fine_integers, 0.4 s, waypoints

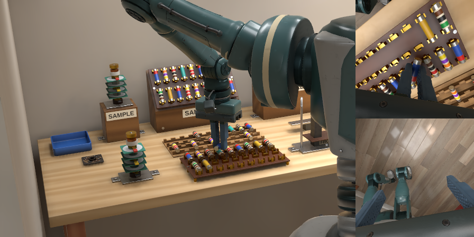R 306 -294 289, 0 0 -100, 0 -100 0, 110. L 261 466 58, 0 -1 -100, 2 100 -1, 11. Base. Camera -1017 -179 648, 81 48 -34, 49 -87 -7
30602,-29443,28851,-31415,0,8,11000,26129,46605,5753,353,31396,-110,1094,0,0,0

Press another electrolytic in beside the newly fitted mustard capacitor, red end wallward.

30600,-29442,28862,-31412,-1,1,11000,22143,45462,5488,-10485,29681,-81,0,-2,0,0
